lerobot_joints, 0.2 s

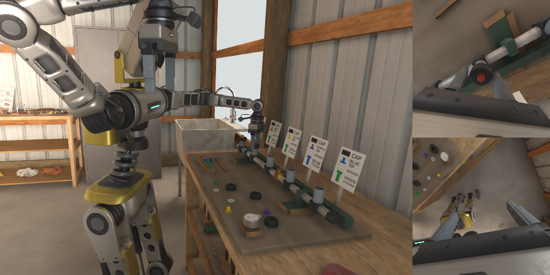R joints 17 136 17 109 -34 103 -154, 256 -312 467, 0 0 -100, 0 -100 0, 110. L joints 84 70 -88 74 89 -86 164, 457 498 134, 0 0 -100, 33 94 0, 57. Torso joints 474. Base. Camera 482 -897 499, -19 95 -23, 98 21 2
{"right_j1.pos": 17.3, "right_j2.pos": 136.4, "right_j3.pos": 17.2, "right_j4.pos": 108.7, "right_j5.pos": -33.6, "right_j6.pos": 103.4, "right_j7.pos": -154.1, "right_grip.pos": 100, "left_j1.pos": 83.7, "left_j2.pos": 70.1, "left_j3.pos": -88.1, "left_j4.pos": 73.5, "left_j5.pos": 89.0, "left_j6.pos": -85.6, "left_j7.pos": 164.3, "left_grip.pos": 52, "t1.pos": 474.0, "forward.pos": 0.0, "left.pos": 0.0, "turn_left.pos": 0.0}

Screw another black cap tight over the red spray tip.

{"right_j1.pos": 17.3, "right_j2.pos": 136.4, "right_j3.pos": 17.2, "right_j4.pos": 108.7, "right_j5.pos": -33.6, "right_j6.pos": 103.4, "right_j7.pos": -154.1, "right_grip.pos": 100, "left_j1.pos": 83.7, "left_j2.pos": 70.1, "left_j3.pos": -88.1, "left_j4.pos": 73.5, "left_j5.pos": 89.0, "left_j6.pos": -85.6, "left_j7.pos": 164.3, "left_grip.pos": 34, "t1.pos": 474.0, "forward.pos": -0.3, "left.pos": 0.0, "turn_left.pos": 0.0}
